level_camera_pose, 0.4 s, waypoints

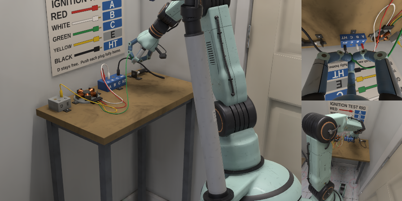R -70 551 1694, -58 79 18, -76 -45 -47, 7, tips 0 -10 131, 11 4 132, -12 5 133. Base. Camera 1480, 0 40 92, 100 -1 0
R482638673442579518424455453007t500500500i500500500m500500500 B500500500

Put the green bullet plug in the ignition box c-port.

R470641678438578488427438473000t500499501i488500492m511497492
